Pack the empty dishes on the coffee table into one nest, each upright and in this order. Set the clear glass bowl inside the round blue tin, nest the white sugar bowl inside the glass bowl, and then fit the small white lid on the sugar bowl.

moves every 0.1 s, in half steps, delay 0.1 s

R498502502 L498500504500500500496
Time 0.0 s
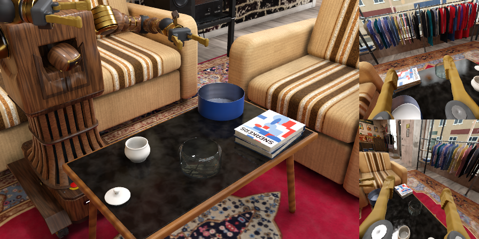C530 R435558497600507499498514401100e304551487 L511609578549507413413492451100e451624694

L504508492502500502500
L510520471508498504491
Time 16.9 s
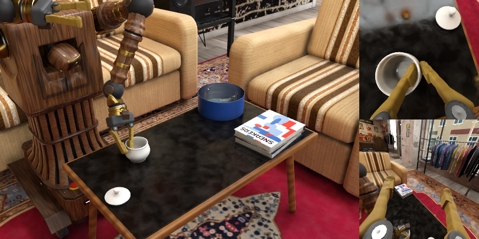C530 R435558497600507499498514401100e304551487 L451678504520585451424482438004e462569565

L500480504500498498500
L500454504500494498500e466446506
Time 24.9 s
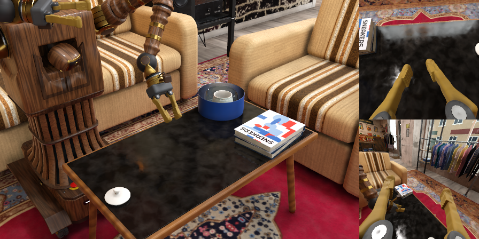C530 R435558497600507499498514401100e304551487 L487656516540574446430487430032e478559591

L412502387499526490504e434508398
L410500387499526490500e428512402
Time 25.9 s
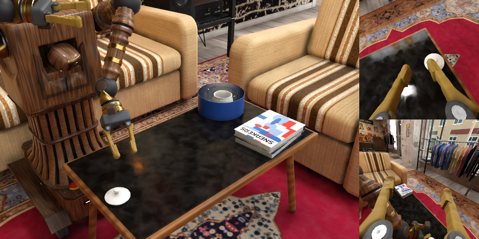C530 R435558497600507499498514401100e304551487 L451660469528570434409498459036e448570556

L470546462498512494500e488566473
L487528483e499544486
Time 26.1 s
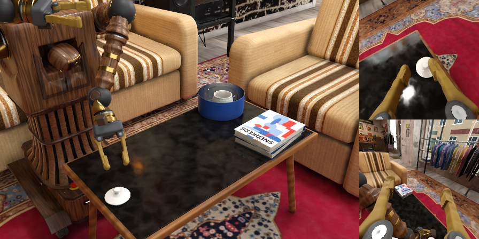C530 R435558497600507499498514401100e304551487 L447665464526569432407499464042e447576554

hold
hold
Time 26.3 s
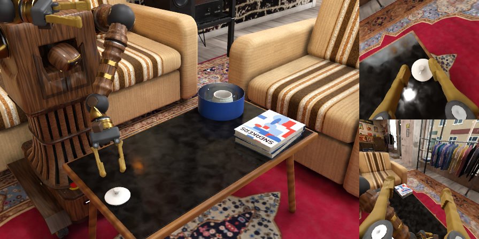C530 R435558497600507499498514401100e304551487 L446667462525569432406500465042e447578553

hold
hold
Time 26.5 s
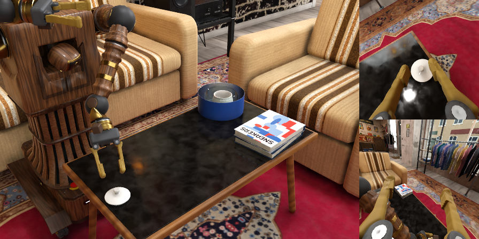C530 R435558497600507499498514401100e304551487 L446667462525568432406500466042e447578553

hold
hold
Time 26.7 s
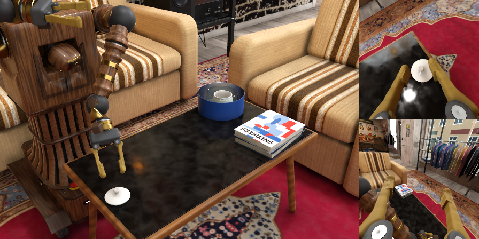C530 R435558497600507499498514401100e304551487 L446667462525568432406500466042e447578553

hold
hold
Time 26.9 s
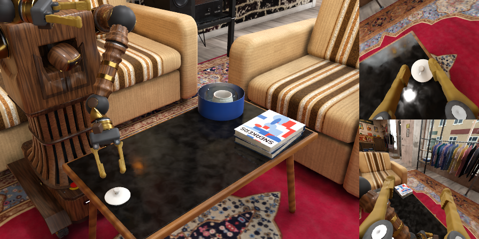C530 R435558497600507499498514401100e304551487 L446667462525568432406500466042e447578553

L502502506
hold
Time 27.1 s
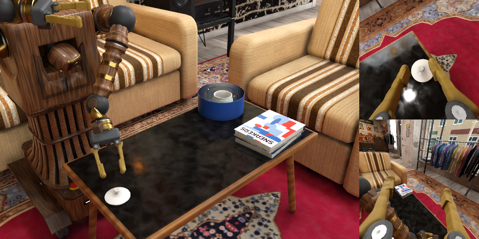C530 R435558497600507499498514401100e304551487 L446667462525568432406500466042e447578553

hold
L500502504
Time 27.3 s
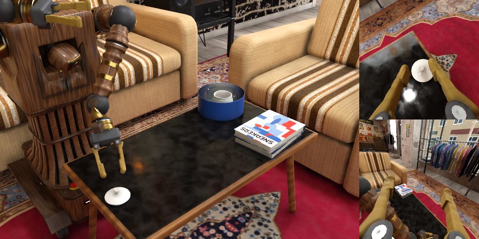C530 R435558497600507499498514401100e304551487 L446667462525568432406500466042e448578553

L500502504
hold
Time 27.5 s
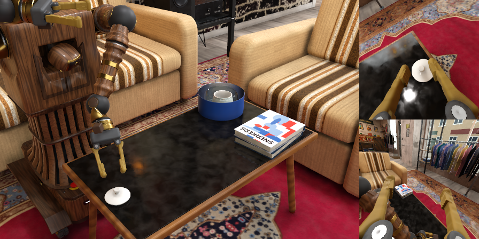C530 R435558497600507499498514401100e304551487 L446667462525568432406500466042e448578553

hold
L502516500
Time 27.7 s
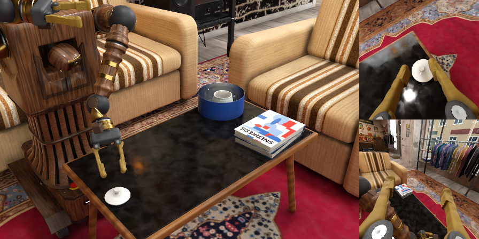C530 R435558497600507499498514401100e304551487 L446667462525568432406500466042e448578553

L504534496e506542492
L505558490e511572489
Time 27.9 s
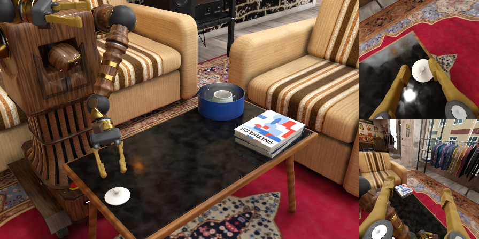C530 R435558497600507499498514401100e304551487 L447668462525568432406500465042e448580553

L507572486
L507570486
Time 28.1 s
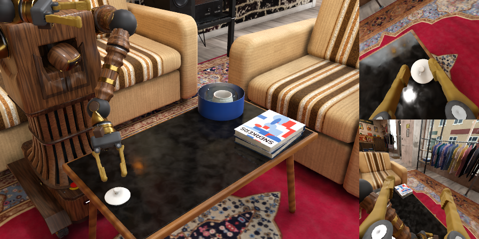C530 R435558497600507499498514401100e304551487 L447673460525569432406500465042e449586552

L505556490
L502534496
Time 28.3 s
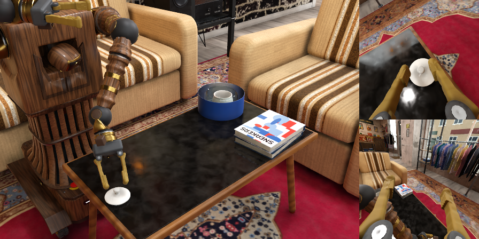C530 R435558497600507499498515401100e304551487 L448679459525569432406500465042e449592551

hold
L500506504500500500500
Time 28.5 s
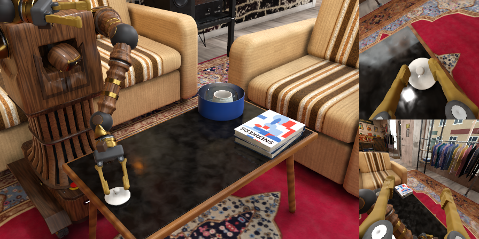C530 R435558497600507499498515401100e304551487 L448681458525569432406500466042e448594551

L500502506500500500460
L500502506500500500460
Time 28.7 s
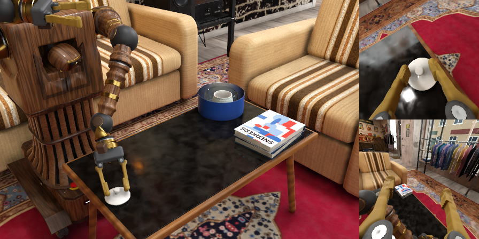C530 R435558497600507499498514401100e304551487 L448681458525569432406500466041e448594551

L500502506500500500464
hold
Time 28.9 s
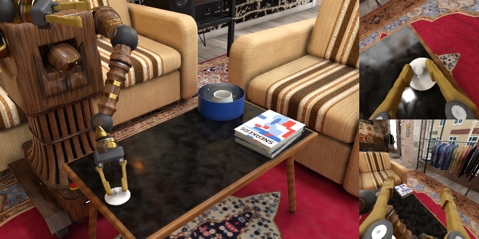C530 R435558497600507499498514401100e304551487 L448681458525568432406500466018e449594551

hold
hold
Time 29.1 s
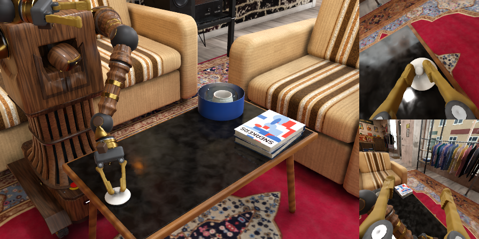C530 R435558497600507499498514401100e304551487 L448681458525569432406500466018e449594551

hold
hold
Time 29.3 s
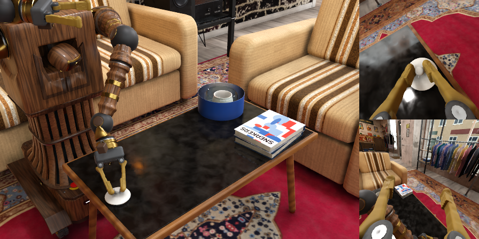C530 R435558497600507499498514401100e304551487 L448681458525569432406500466018e449594551

L498478506500498500500
L500452506502494500500e502468504
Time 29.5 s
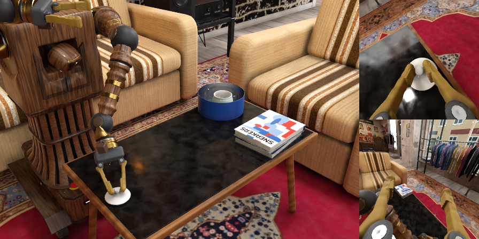C530 R435558497600507499498514401100e304551487 L448681458525569432406500466018e449594551

L502412508502490500500e509442510
L507390514502486502500
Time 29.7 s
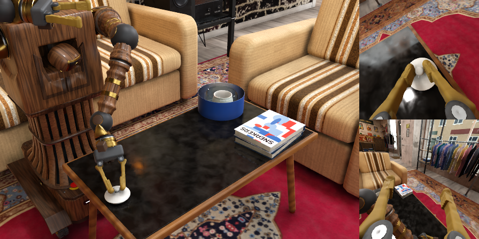C530 R435558497600507499498514401100e304551487 L448677458526569432407500464018e449589552

L520386537502482502500
L538400564502480502500
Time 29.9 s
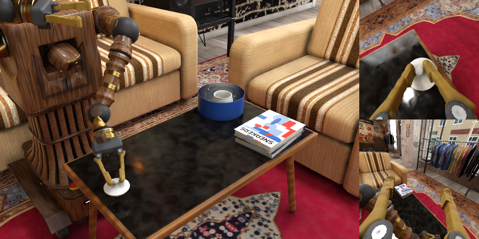C530 R435558497600507499498514401100e304551487 L449668459528569433408500460018e451581554

L553432593504478502500e543416552
L566462612504478504500e547428555
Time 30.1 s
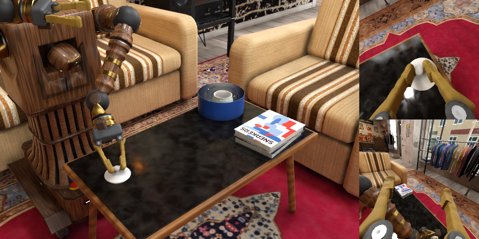C530 R435558497600507499498514401100e304551487 L452659464532569435410499455018e454573558

L573486622504478504500e551444559
L577496626504480502500e558456563
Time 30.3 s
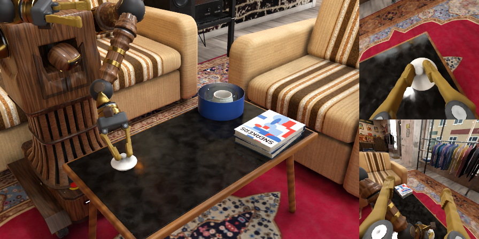C530 R435558497600507499498515401100e304551487 L457656473535570438413499450018e458567563

L577500628504480502500e562468567
L577500628504480502500e560472571
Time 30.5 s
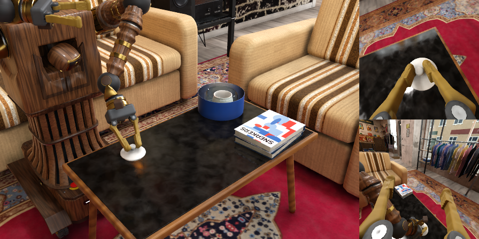C530 R435558497600507499498515401100e304551487 L464655483537571440416498446018e464564569

L577502628504478502500e558476575
L577502628504478502500e554480577
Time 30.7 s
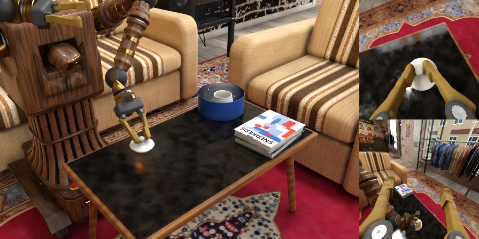C530 R435558497600507499498514401100e304551487 L470655493540572443419498441018e469562576

L577502628504478502500e553482581
L575500628504480502500e549482585
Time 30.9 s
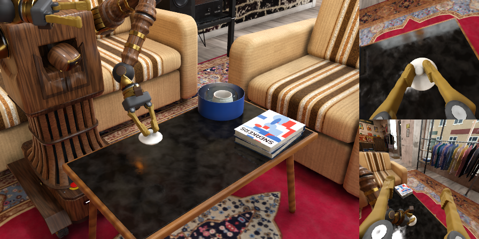C530 R435558497600507499498515401100e304551487 L476655503543572446423498436018e474560583

L575502628504480502500e545484590
L575502628504480502500e541486594
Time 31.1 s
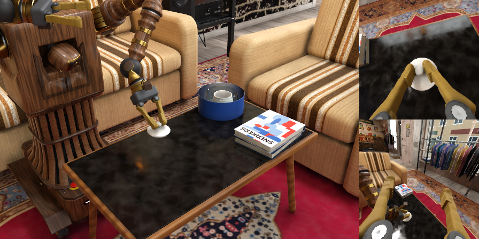C530 R435558497600507499498514401100e304551487 L483654513545573449426498432018e478559591

L577502628502478502500e535490596
L577500628502478502500
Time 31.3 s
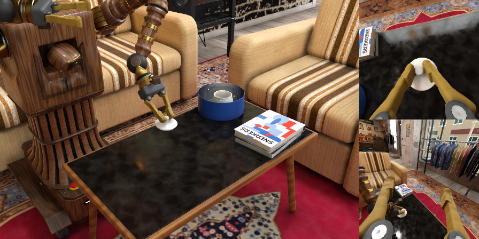C530 R435558497600507499498514401100e304551487 L489654523547574452430498428018e482558599

L577500628504478502500
L575500626504480502500
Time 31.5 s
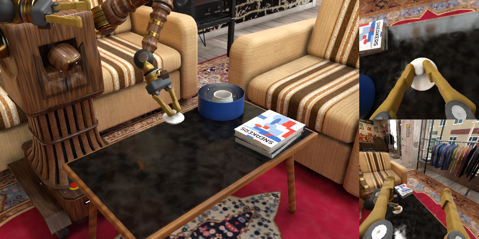C530 R435558497600507499498515401100e304551487 L495654533550574455435498424018e484557609

L575502626504480502500
L575502628504480502500
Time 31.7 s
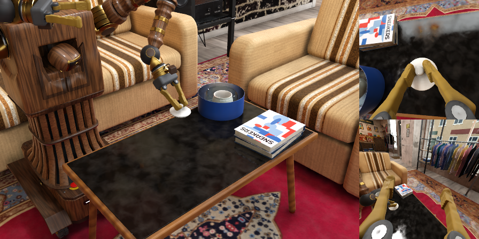C530 R435558497600507499498515401100e304551487 L501654543551575459439498421018e486558619

L575502628504480502500e497492598
L575500628504480502500e489490593
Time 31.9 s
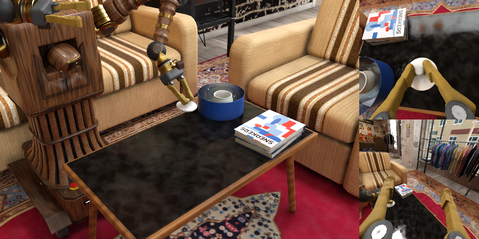C530 R435558497600507499498514401100e304551487 L507654553553576462443498418018e486558629

L575500626504478502500e483488583
L575500628504478502500e476486575
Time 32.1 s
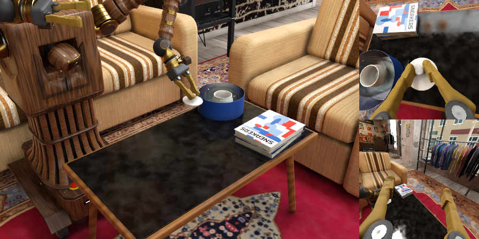C530 R435558497600507499498514401100e304551487 L514653563554576465447499415018e485558639

L575500628502478502500e471482562
L573498624504480500500e471476548
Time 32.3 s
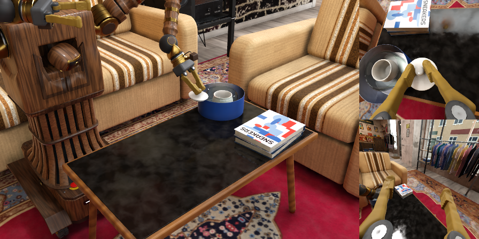C530 R435558497600507499498514401100e304551487 L520653573556577469453499412018e483558647

L562498607504482500500
L549498583504486500500
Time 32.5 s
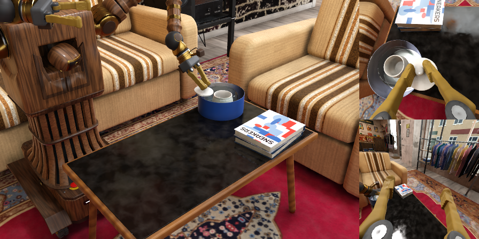C530 R435558497600507499498514401100e304551487 L525653583557578472457499410018e481557652

L531498554
hold
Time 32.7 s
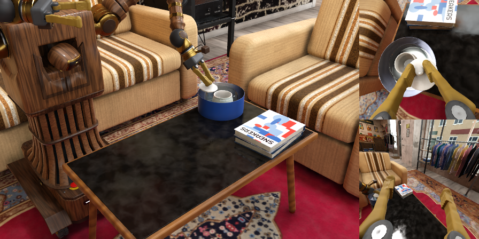C530 R435558497600507499498514401100e304551487 L529653589557578475461500408018e479556654

hold
hold
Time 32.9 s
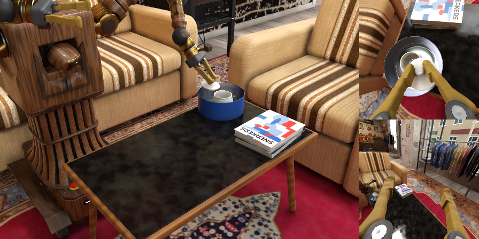C530 R435558497600507499498514401100e304551487 L531653591558578476461500408018e479555654

L498502504
hold
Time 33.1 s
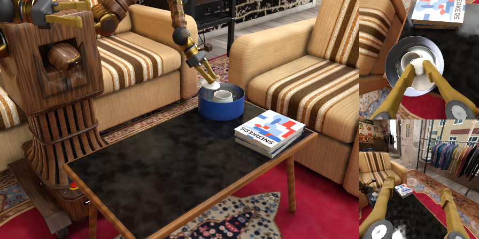C530 R435558497600507499498514401100e304551487 L531653591558578476462500408018e479555654

hold
hold
L496502504
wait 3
